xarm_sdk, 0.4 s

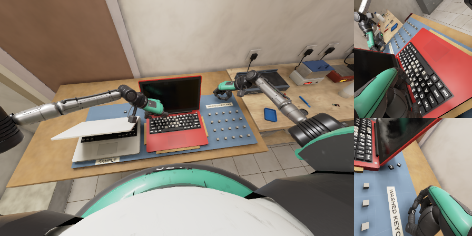R 540 -329 894, 1 -1 -100, 66 75 0, 5, tips 18 32 107, 18 59 108, 6 44 65, -10 41 58, -22 41 52. L 425 62 917, 11 12 -99, -1 99 11, 29, tips 16 -17 107, 15 -80 111, 7 -44 74, -10 -40 66, -21 -39 60. Base. Head -7 58. Camera 72 -9 1464, 53 -6 -85, -11 -99 0
right.set_servo_cartesian([540.2, -328.9, 894.1, 180.0, 0.6, 139.0])
right.set_gripper_position(43)
right.move_thumb(17.8, 31.9, 107.0)
right.move_index(18.1, 59.2, 108.3)
right.move_middle(6.4, 44.3, 64.7)
right.move_ring(-10.3, 41.4, 57.9)
right.move_little(-21.7, 41.1, 52.3)
left.set_servo_cartesian([425.1, 62.4, 916.7, 173.4, 6.1, -179.9])
left.set_gripper_position(261)
left.move_thumb(16.0, -17.5, 106.7)
left.move_index(15.1, -80.1, 111.2)
left.move_middle(6.6, -43.8, 73.9)
left.move_ring(-9.7, -40.0, 66.2)
left.move_little(-21.2, -38.7, 59.5)
base.move(0.0, 0.0, 0.0)
head.move(-6.5, 57.5)

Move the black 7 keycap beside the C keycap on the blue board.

right.set_servo_cartesian([526.8, -288.5, 890.6, 180.0, 0.2, 163.3])
right.set_gripper_position(0)
right.move_thumb(18.2, 34.3, 105.2)
right.move_index(19.6, 55.0, 106.6)
right.move_middle(6.4, 44.4, 64.7)
right.move_ring(-10.4, 41.5, 57.9)
right.move_little(-21.1, 40.3, 52.7)
left.set_servo_cartesian([438.0, 155.4, 951.8, 176.1, 3.2, -176.0])
left.set_gripper_position(248)
left.move_thumb(15.7, -17.5, 106.7)
left.move_index(16.1, -76.4, 108.5)
left.move_middle(6.6, -43.8, 74.0)
left.move_ring(-9.8, -40.0, 66.3)
left.move_little(-20.5, -38.8, 59.0)
base.move(-0.2, -0.1, 0.0)
head.move(-6.4, 57.5)
